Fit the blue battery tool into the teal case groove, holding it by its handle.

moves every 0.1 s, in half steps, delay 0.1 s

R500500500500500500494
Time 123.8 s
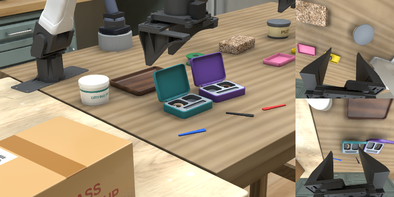C522 R503576486498600503565499576075 L597578599498600500564501577075

R502500490500494500500
R507502475500482500488
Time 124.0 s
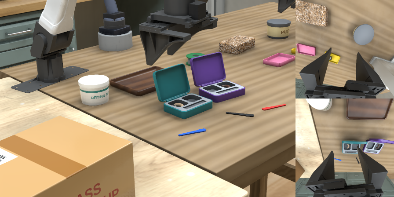C522 R503576486498600503564499577069 L597578599498600500564501577075

R517504453498466501500
R522508431498452501488
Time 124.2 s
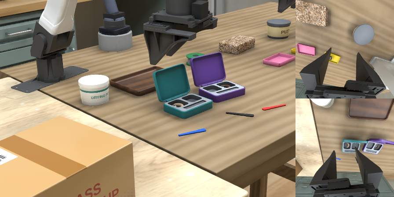C522 R504576483498600502556500583058 L597578599498600500564501577075

R524514420496446500500
R522518416493442499488
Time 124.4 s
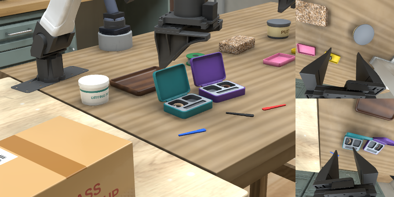C522 R507577476499600500540500591046 L597578599498600500564501577075

R521524419491440500500
R521532419493438503491
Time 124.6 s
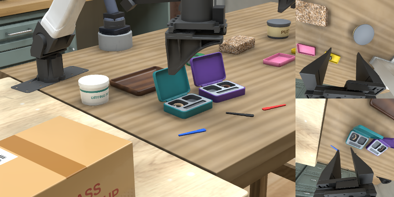C522 R509579469500600497522503598034 L597578599498600500564501577075

R522544425496440506500
R520554432500440509500
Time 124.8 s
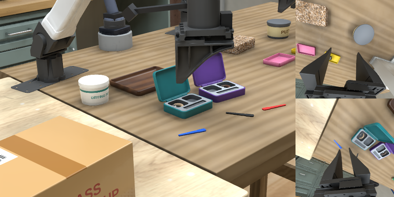C522 R511582462500600495502505600025 L597578599498600500564501577075

R513560446501446508500
R507562462501456506500
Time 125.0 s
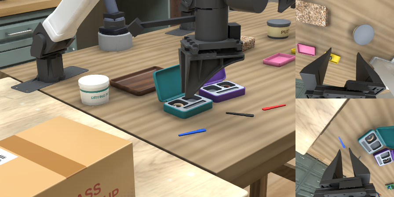C522 R513587457498600496483504598025 L597578599498600500564501577075

R502558475499470503500
R497556488
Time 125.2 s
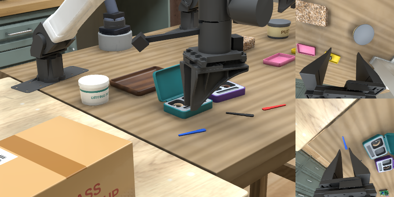C522 R515592454499600496471504596025 L597578599498600500564501577075

R493540494
R494518496
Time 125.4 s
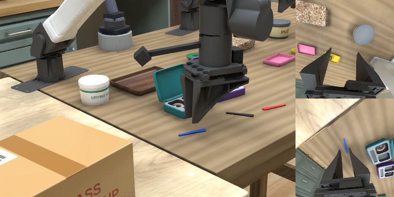C522 R514596454498600496470504595025 L597578599498600500564501577075

hold
hold
